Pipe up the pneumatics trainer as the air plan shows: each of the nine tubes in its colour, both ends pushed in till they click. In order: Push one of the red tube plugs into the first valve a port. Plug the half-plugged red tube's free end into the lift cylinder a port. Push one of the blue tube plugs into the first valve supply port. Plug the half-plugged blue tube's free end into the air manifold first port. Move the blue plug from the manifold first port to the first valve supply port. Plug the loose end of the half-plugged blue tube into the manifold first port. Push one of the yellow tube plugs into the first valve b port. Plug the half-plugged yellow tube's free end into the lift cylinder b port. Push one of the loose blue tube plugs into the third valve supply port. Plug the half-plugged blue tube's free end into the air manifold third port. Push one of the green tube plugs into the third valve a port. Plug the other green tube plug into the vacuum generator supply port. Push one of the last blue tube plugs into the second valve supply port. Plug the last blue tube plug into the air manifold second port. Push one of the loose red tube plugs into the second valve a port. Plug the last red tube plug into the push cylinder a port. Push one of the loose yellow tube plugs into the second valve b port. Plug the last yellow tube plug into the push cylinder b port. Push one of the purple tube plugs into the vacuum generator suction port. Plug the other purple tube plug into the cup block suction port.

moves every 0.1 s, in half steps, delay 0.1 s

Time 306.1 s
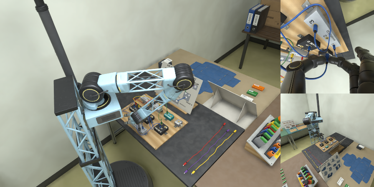C541 R456816538488575565401496487004t500485659i530595676m500513661r470595676e536675478

R495546503e494548531
R498528500500500498500t500513492m500480488r500499500e497530506
R500512498t500512493i500499501m500482489
R500506500t500508495i500498501m500487493r500498501
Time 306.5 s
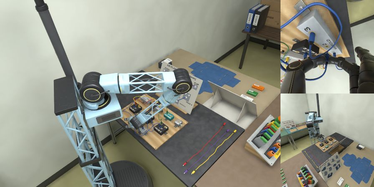C541 R455827539490573567401500485004t500485659i530595676m500513661r470594677e535688486

Rt500507496i500499501m500488494r500499500
hold
Rr500501500
hold
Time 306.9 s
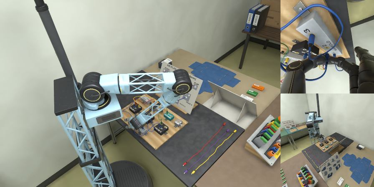C541 R455827539490574567401501485004t500485659i530594677m500513661r470593677e535688486

R500498500
R500494498
R501492496
R503494494
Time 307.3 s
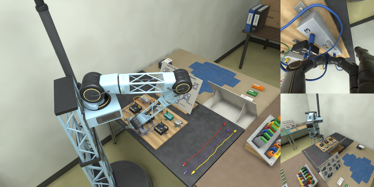C541 R455826539490574567401501485004t500485659i530594677m500513661r470594677e536687486

R503496493
R504496491
R504498489
R506500489
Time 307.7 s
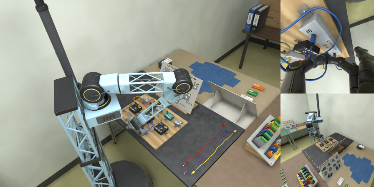C541 R455825537490574567401501485004t500485659i530594677m500513661r470594677e536686485

R506502489
R504504491
R503506493
R501510496
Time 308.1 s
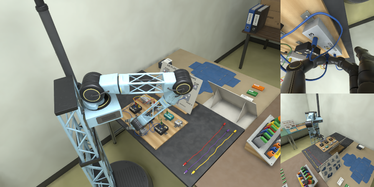C541 R456826535490574567401500485004t500485659i530594677m500513661r470594677e536686482

R500510498
R500512498
R502510498t500509495i500501499m500486492r500500499
R500512498t500510494m500484491
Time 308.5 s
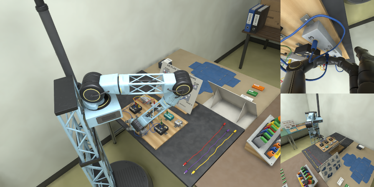C541 R457828535490574567401501485004t500485659i530594677m500513661r470594677e536687482

R500510500t500511493m500482489
R497508504t500513492m500480488r500501500e501508496
R497504507t500514491m500479486
R496502509m500478486
